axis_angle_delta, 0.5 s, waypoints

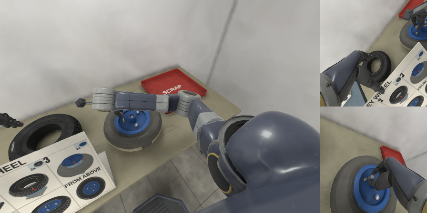R 530 -81 975, 0 0 -100, 87 -49 0, 4, tips 15 33 124, 16 60 126, 7 44 64, -10 41 57, -22 41 52. L 476 249 1122, -1 0 -100, -94 35 1, 96, tips 15 12 123, 21 -106 124, 4 -106 125, -13 -107 122, -28 -104 102. Base. Camera 101 -40 1455, 57 -35 -74, -53 -85 0

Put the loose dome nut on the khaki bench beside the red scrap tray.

right position: -1.5 -6.1 0.9; rotation: -0.03 0.02 1.00 9.5; gripper: 0.0; thumb: 0.1 1.2 -0.4; index: 0.2 -1.4 -0.5; middle: 0.0 0.1 -0.1; ring: -0.1 0.1 0.0; little: 0.0 0.1 -0.1
left position: 0.0 0.0 0.0
base: 0.0 0.0 0.0
